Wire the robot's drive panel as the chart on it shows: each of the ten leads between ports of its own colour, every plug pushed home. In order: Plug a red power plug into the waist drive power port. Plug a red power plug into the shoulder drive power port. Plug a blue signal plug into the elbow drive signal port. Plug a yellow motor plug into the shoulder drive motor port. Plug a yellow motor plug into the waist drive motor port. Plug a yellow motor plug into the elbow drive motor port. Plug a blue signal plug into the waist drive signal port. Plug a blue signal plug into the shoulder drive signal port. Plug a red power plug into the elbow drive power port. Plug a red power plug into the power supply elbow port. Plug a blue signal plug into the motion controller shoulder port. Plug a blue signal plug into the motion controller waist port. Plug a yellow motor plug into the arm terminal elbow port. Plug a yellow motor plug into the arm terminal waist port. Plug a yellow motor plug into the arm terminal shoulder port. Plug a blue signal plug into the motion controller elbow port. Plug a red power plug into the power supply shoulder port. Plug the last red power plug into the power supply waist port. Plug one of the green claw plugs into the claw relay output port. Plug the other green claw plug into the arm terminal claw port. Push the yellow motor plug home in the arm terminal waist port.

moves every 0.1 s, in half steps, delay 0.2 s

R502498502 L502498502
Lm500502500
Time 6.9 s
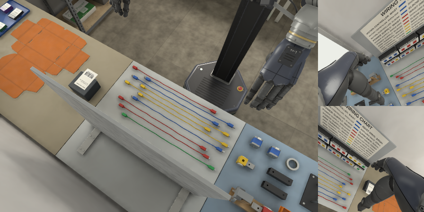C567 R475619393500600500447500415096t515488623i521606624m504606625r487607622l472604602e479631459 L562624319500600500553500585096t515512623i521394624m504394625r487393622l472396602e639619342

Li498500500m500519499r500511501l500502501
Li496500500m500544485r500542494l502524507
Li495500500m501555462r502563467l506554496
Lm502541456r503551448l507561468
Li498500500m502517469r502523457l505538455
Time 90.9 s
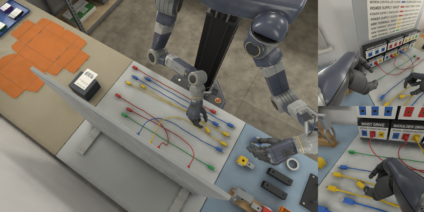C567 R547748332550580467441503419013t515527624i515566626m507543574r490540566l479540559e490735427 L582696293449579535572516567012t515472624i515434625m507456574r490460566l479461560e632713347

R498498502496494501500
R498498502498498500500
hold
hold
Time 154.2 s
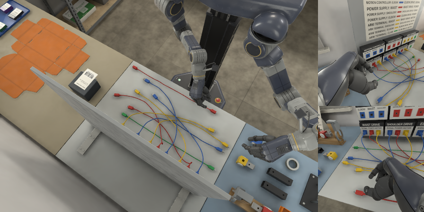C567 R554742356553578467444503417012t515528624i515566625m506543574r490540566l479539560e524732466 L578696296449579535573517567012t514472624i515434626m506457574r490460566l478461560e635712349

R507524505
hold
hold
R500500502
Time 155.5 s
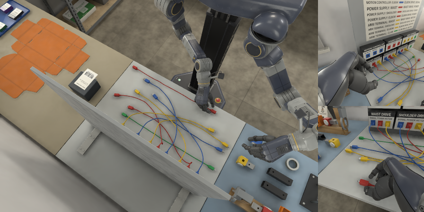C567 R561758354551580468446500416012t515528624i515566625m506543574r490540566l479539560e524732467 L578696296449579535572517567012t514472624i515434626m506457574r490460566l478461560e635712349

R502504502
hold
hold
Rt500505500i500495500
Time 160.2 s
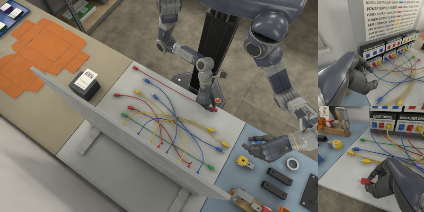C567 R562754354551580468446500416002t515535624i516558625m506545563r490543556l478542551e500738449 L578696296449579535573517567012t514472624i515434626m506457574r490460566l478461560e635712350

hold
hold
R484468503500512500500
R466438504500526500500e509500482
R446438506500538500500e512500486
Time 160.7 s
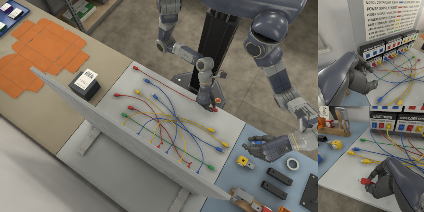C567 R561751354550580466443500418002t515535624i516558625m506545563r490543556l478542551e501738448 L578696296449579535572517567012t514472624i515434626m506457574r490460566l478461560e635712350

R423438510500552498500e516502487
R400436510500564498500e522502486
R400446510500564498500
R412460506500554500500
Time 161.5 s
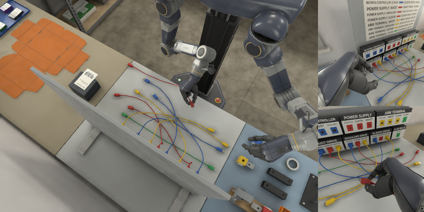C567 R526731354516579441403501476002t516535624i516558625m506545563r490543556l478542551e508738441 L578696296449579535573517567012t514472624i515434626m506457574r490460566l478461560e635712350

R394506475500548500500
R391516469500546500500
R392522467500544500500
R392522465500544502500
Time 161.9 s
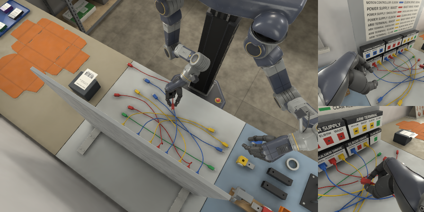C567 R503732348494580440401502513002t516535624i516558625m506545563r490543556l478542551e513738435 L578696296449579535572517567012t514472624i515434626m506457574r490460566l478461560e635712350

R391522463500544502500e527486446
R393522461500542500500
R397522458498540500500
R410522456498530500500
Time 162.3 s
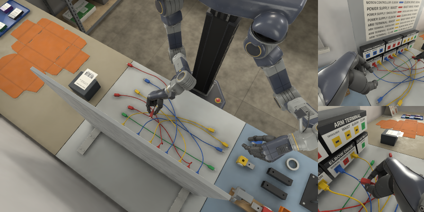C567 R478737340475580446410501545002t516535624i516558625m506545563r490543556l478542551e518735424 L578696296449579535572517567012t514472624i515434626m506457574r490460566l478461560e635712350

R430520454500520500500
R452516460498510500500
R468512467498504502500
R479510475
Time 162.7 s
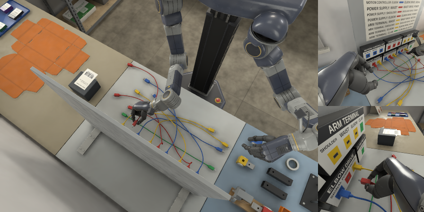C567 R461742330466580451420502559002t516535624i516558625m506545563r490543556l478542551e518729410 L578696295449579535572517567012t514472624i515434626m506457574r490460566l478461560e635712350

R487506482
R492502491
R498500498
hold
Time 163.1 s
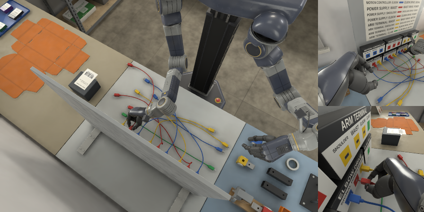C567 R458744326465580452420501560002t516535624i516558625m506545563r490543556l478542551e517727407 L578696296449579535572517567012t514472624i515434626m506457574r490460566l478461560e635712350

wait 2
R498500500500498498500
R496500501500496498500
R496498501498496500500
R496498499
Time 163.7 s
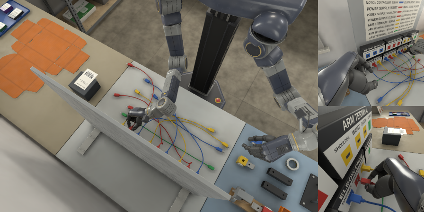C567 R458744325466580451419502559002t516535624i516558625m506545563r490543556l478542551e517728407 L578696296449579535572517567012t514472624i515434626m506457574r490460566l478461560e635712350

R495500497
R497498496
R499498494
hold
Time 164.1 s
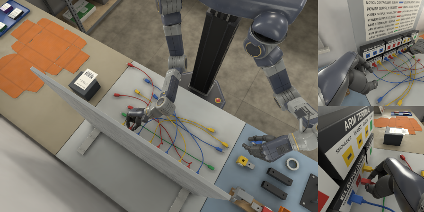C567 R457744325466580450419502558001t515535624i516558625m506545563r490543556l478542551e516727406 L578696296449579535572517567012t514472624i515434626m506457574r490460566l478461560e635712350

hold
hold
hold
Rt504514495
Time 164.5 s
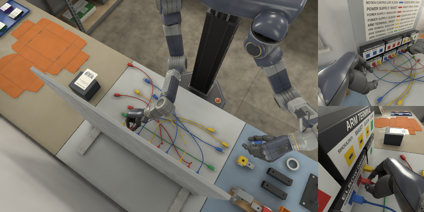C567 R457744324466580450419502558000t515536623i516558625m506545563r490543556l478542551e516727406 L578696296449579535573517567012t514472624i515434626m506457574r490460566l478461560e635712350

hold
R497498496t505523491i505475488m500500501r500500501
R499498492t505531486i506468483
R498498490t506532485
R498498488i507468482
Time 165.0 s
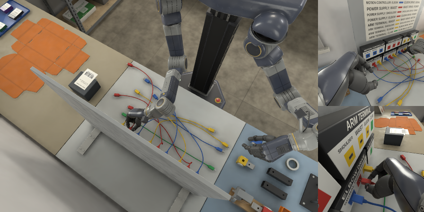C567 R457744324466580450419502558001t515535624i516558625m506545563r490543556l478542551e516727405 L578696296449579535572517567012t514472624i515434626m506457574r490460566l478461560e635712350

Ri507467482m500500499r500500499
R496498491
hold
hold
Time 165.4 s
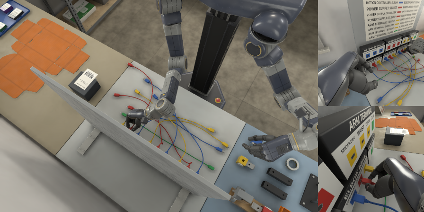C567 R457744323466580451419502558000t515536623i516558625m507545563r490543556l478542551e516726405 L578695296449579535573517567012t514472624i515434626m506457574r490460566l478461560e635712350

R499500492
R498500490
R495500487
R493500483
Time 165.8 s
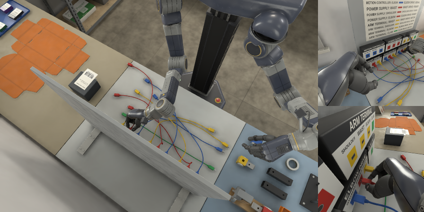C567 R457744323466580451419502559000t515536623i516558625m507545563r490543556l478542551e516726404 L578695296449579535573517567012t514472624i515434626m506457574r490460566l478461560e635712350

R492498479
R494498481t504531485
R497498484
hold
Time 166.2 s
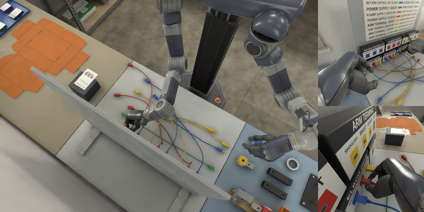C567 R456744322466580451419501559000t514536623i516558625m507545563r490543556l478542551e516725403 L578695296449579535573517567012t514472624i515434626m506457574r490460566l478461560e635712350

hold
R497500494
R498500500t504524490i505474488
R498502502t501508497i501491497
R499502504t499500500i500501500 L495500505
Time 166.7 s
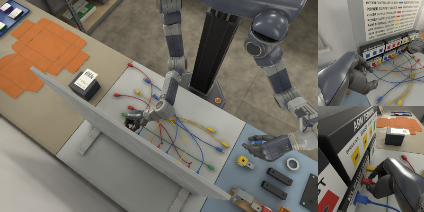C567 R456744322466580451419502559000t513537623i516559625m507545563r490543556l478542551e516726404 L578696296449579535572517567012t514472624i515434626m506457574r490460566l478461560e635712350

Rt500498500i500502500 L468508524502498500500
Rt500497500i500503500 L435516545502496498500
R499498504t500496500i500503500 L411522559502494498500e472538526
R501492508t500494500i499505499m500499505r500498504l500500503 L401526567502494498500e467540529
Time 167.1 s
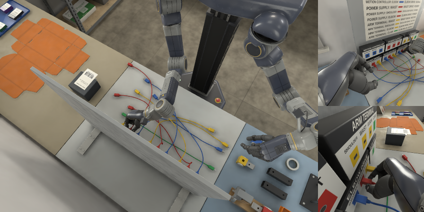C567 R456744322466580450418502558004t513534623i516561626m507545563r490543556l478542551e516726404 L573697299449579535572516568012t514472624i515434626m506457574r490460566l478461560e633716352

R509478517t501496501i499503500m500499504r500499504l500499503 L397528572502494498500e460540528
R515464528m500499508r500498507l501498506 L397528572502494500500e458538526
R524444542500498500500r500500504l500499503 L397528570504494499500e455534523
R527428556500494500500r500500503l500500503 L395528570504494497500e454528517
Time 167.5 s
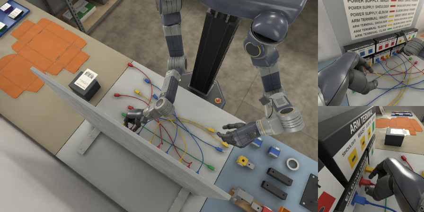C567 R457741325466580450418502558011t514529624i515566625m507544566r490542559l478541554e517727406 L551704313449579534569514571012t514472624i515434626m506457574r490460566l478461560e624725358

R511426569500480502500t501500500m500500502r500500502l500500502 L395528570502494498500e454524515
R492432575499464504500m500500502r500500502 L397528570502492498500e454522513
R474448570499456504500m500500502 L397528570502492498500e452518507
R463464564499452504500m499500502r500499501l501500501 L397530570502494498500e453512497
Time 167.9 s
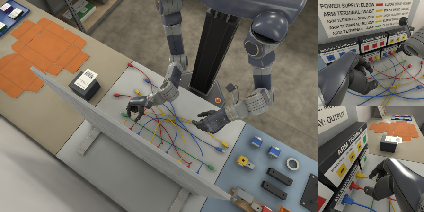C567 R461726337472579446412501548011t515528624i515566626m507543572r490541564l478540558e516732416 L528710328449579534566511575012t514472624i515434626m506457574r490460566l478461560e614730361

R460470560499448504500r500499501 L397530568502494498500e451506487
R460472558497448507500m500501501r500499501 L397530568502492498500e447500477
R460472558497450507500l500499501 L397530568502492498500e439496469
R462470558497450507500 L397532568502492500500e431490466
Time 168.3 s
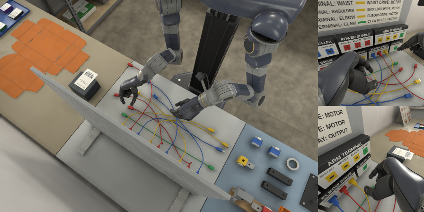C567 R454717351491578438401499512011t515528624i515566626m506543574r490540565l479540559e510737428 L504717343449579533562508578012t514472624i515434626m506457574r490460566l478461560e603732358

R462470558497448507500 L396532566502492500500
R464470556499448506500 L399530568502494498500
R463470554497448507500 L401530571504494497500
R465470551497450505500 L410528574504492497500e407476493
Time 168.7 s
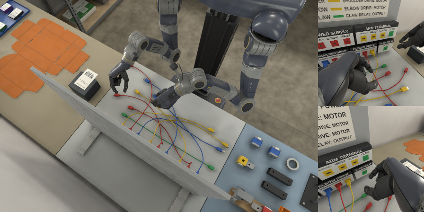C567 R445711364512577437404494474011t515528624i515566626m507544574r490540566l479539560e504736424 L481724358448579532558506581012t514472624i515434626m506457574r490460566l478461560e585729351

R472474544499458504500 L438522571e427480501
R478480535499466504500 L467516563500496500500e451490511
R481480530497472505500e435480492 L481512561500496500500e461494517
R483480528499474504500e428496542 L483510560502496500500e461492519
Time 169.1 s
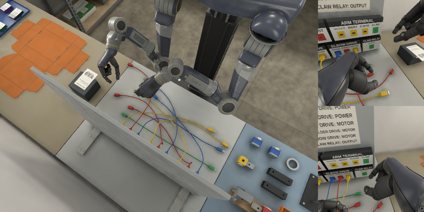C567 R438705375531577444420489441011t515528624i515566626m507544574r490540566l479539560e489729411 L464730376448580531555503583012t514472624i515434626m506457574r490460566l478461560e569725351

R483484530501472504500e427504577 L487510563502496500500e463494519
R482486532498472502500e432502582 L490510567
R481484530498474502500e439494574 L492510567500498500500
R478480533498470502500e437482575 L492512579502498500500
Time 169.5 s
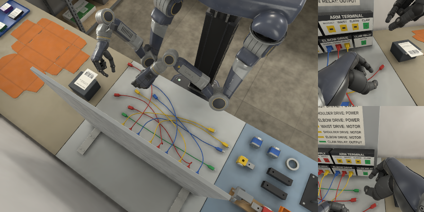C567 R434702381539578450433487427011t515528624i515566626m507544574r490540566l479539560e473729424 L461732389448580531553502585012t514472624i515434626m506457574r490460566l478461560e561723356

R473476540497462505500e428470585 L491518603502496498500
R472476544497460505500e433462586 L488528612502496498500
R475480541499464504500e444458573 L486542602502496500500
R485484527498476502500e464468549 L490552575
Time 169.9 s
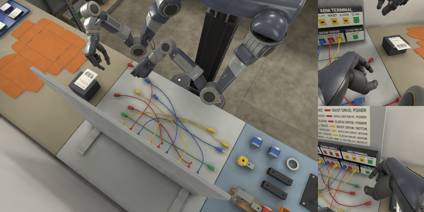C567 R428697390550578463458484410011t515528624i515566626m507544574r490540566l479539560e458723442 L457737412448580530551500586012t514472624i515434626m506457574r490460566l478461560e549721366

R496492511 L494552544
R504496499500498500500 L497538519
L501516506
hold
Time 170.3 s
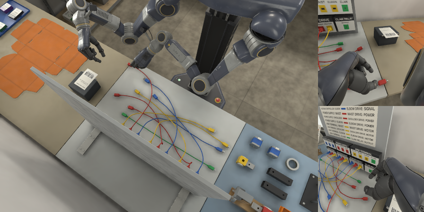C567 R426695394553579468469483407011t515528624i515566626m507544574r490540566l479539560e453718448 L455747423448580530550500587012t514472624i515434626m506457574r490460566l478461560e546721373

hold
L502500500
R502498502
R504498501
